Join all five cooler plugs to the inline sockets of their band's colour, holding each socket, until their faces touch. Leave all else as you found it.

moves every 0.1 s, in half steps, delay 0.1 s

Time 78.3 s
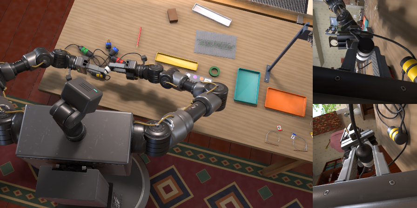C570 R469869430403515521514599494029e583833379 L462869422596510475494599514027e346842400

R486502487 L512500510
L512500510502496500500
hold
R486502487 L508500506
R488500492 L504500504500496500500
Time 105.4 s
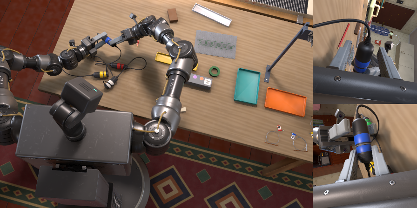C570 R468870462413546481535583544027e548807412 L459870469573516566510401512050e355827413

R502508510514500495500 L463496474458496492500e454452500
R503510516526498489500 L471498483434492487500e458432506
R505514518539494484500 L478500487422486487500e468428509
R505518520549492478500 L482502491420480487500e483426513
R505520524553490474500 L482502495420476491500
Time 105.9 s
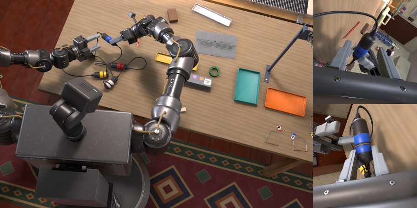C570 R469872465418556490540569561027e548801413 L452869464571538559499416555050e346814414

R505524526553488472500 L482502495424472493500
R505528526551484468500 L484504497430470495500
R505532524549484466500e480470509 L488504498444474498500
R505534524547482464500e478482507 L490502500458480498500e516460513
R505544518539482468500e478504509 L492502498474486501500
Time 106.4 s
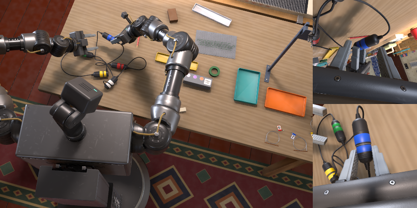C570 R470879471435576511542523588027e543794415 L449870464562564545477460589050e348801417

R503554518531486473500e476524507
R504562512519492483500e480536503 L500504500496498500500
R502550508e482528503 L500502500
R502534502e490518502
hold
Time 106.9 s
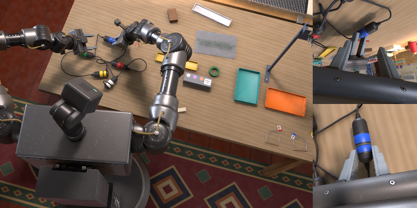C570 R471892475447582521536500593027e539800416 L448870463560567542473468591050e349800418

R500506498
hold
hold
R500502500500500500513
R500500500
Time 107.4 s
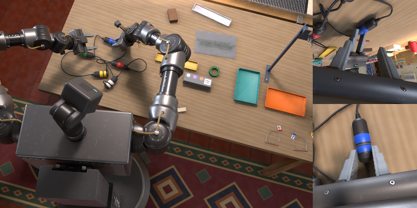C570 R471892475447582521536500593027e538801416 L448870463560567542473467591050e349800418

hold
hold
hold
hold
R506474496 L486494495500500500535
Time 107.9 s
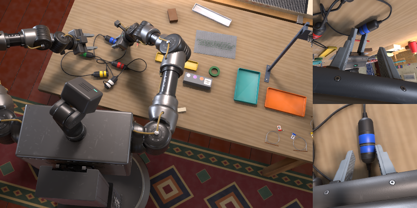C570 R471892475447582521536500593040e538800416 L448870463560567542473467591050e349800418

R516444493500500500540 L470484489
R533410485500500500540 L451474482
R545398476500500500540 L441470476
R557394470 L439472478
R561408466 L443478480
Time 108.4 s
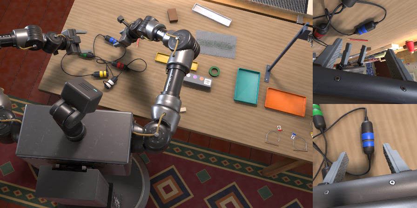C570 R479871471447582522537499593081e552784412 L436863459560567543473467590085e337796412

R551444470 L459494486
R537476479498498500500 L474506493e481494485
R518498489 L490512500
R508502498 L496508502
hold
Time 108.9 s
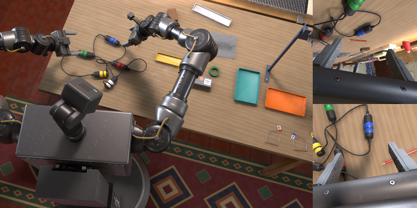C570 R487863466447582521536500593085e561777408 L430863457560567542473467591085e332795408

hold
hold
hold
hold
hold
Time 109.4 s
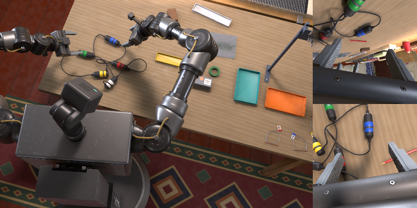C570 R488863466447582521536500593085e561777408 L430863457560567542473467591085e332795408

hold
hold
hold
hold
hold
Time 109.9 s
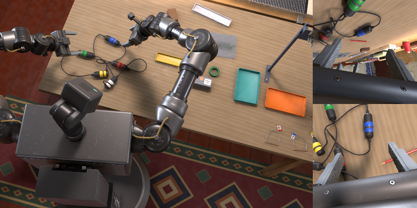C570 R488863466447582521536500593085e560777408 L430863457560567542473467591085e332795408

done
